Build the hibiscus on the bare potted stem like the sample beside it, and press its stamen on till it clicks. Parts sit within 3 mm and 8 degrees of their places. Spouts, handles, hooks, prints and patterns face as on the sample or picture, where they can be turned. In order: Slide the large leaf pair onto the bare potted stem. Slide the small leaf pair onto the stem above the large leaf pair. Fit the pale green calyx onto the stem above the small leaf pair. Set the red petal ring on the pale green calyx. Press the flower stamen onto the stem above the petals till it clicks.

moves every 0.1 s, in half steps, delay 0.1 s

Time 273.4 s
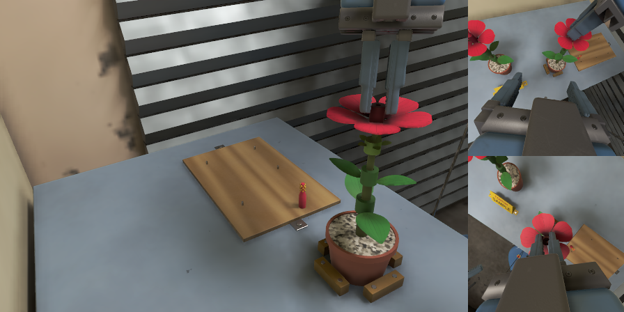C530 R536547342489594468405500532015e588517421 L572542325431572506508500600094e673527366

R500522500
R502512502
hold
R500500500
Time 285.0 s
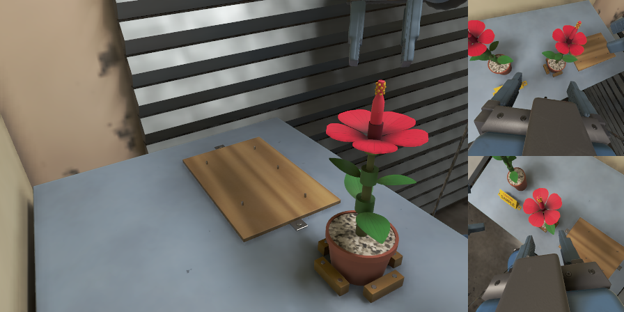C530 R543537363484585450405500532050e602526443 L572542325431572506508500600094e673527366

hold
hold
hold
hold
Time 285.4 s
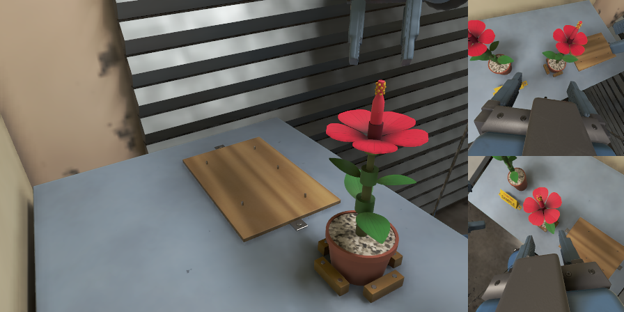C530 R543537363484585450405500532050e602526443 L572542325431572506508500600094e673527366

hold
hold
hold
hold
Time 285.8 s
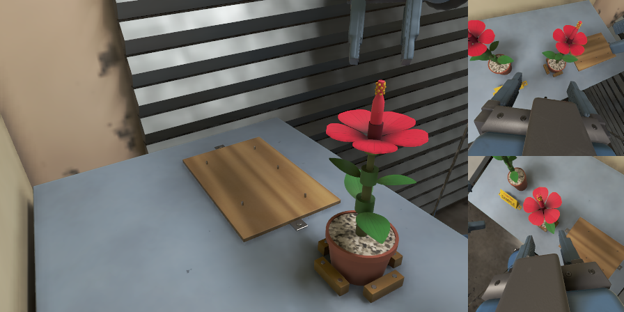C530 R543537363484585450405500532050e602526443 L572542325431572506508500600094e673527366

hold
hold
hold
hold
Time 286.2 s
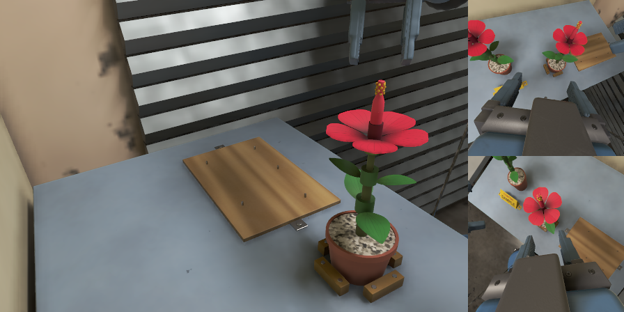C530 R543537363484585450405500532050e602526443 L572542325431572506508500600094e673527366

done
